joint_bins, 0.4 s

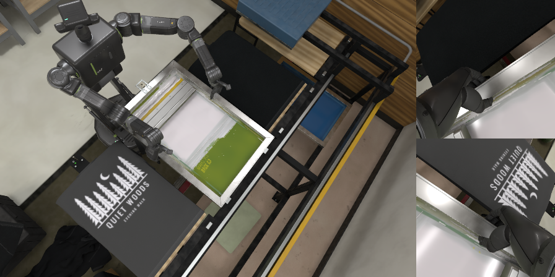R joints 56 -15 9 67 -28 -116 83, 590 -138 92, 5 48 -88, 3 -88 -47, 24, tips 16 31 123, 21 73 125, 5 66 125, -12 72 121, -27 85 110. L joints 94 42 -102 66 86 -83 115, 588 329 91, 5 -48 -88, -3 -88 48, 25, tips 16 -31 124, 21 -74 125, 5 -67 125, -12 -72 122, -27 -76 109. Torso joints 321. Base. Camera 948 -387 1568, -14 31 -94, 78 62 9

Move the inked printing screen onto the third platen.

128 128 128 128 128 128 128 25 128 128 128 128 128 128 128 128 128 128 128 128 128 128 128 128 129 128 128 128 128 127 26 128 128 128 128 128 128 128 128 128 128 128 128 128 128 128 128 128 129 128
